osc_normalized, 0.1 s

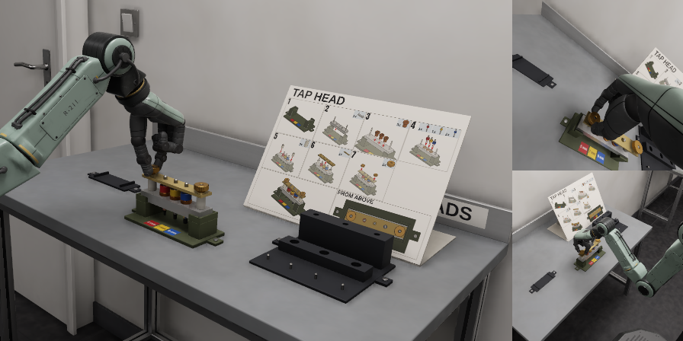R 581 59 116, 0 1 -100, 99 10 0, 9, tips 11 35 149, 27 73 150, 9 54 84, -14 50 74. Camera -70 -858 453, 69 66 -29, 71 -71 6

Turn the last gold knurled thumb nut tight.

[0.000, 0.000, 0.000, 0.000, 0.000, 0.000, 1.00, 0.000, 0.000, 0.000, -0.010, 0.000, 0.006, 0.000, 0.000, 0.000, 0.000, 0.000, 0.000]
